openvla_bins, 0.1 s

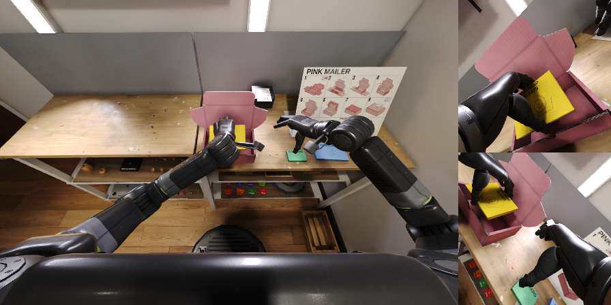R 217 -56 586, -12 37 92, -48 -83 27, 96, tips 15 -14 122, 21 108 123, 4 108 125, -13 109 121, -28 107 101. L 0 -65 624, 0 22 97, -1 97 -22, 96, tips 15 14 122, 21 -104 125, 4 -103 125, -12 -103 122, -27 -97 106. Base. Head 0 54. Camera 586, 0 -56 -83

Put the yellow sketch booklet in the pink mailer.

128 128 128 128 128 128 255 128 128 128 128 128 128 128 128 128 128 128 128 128 128 128 128 132 136 128 128 128 230 128 128 128 128 128 128 128 128 128 128 128 128 128 128 128 128 128 128 128 128
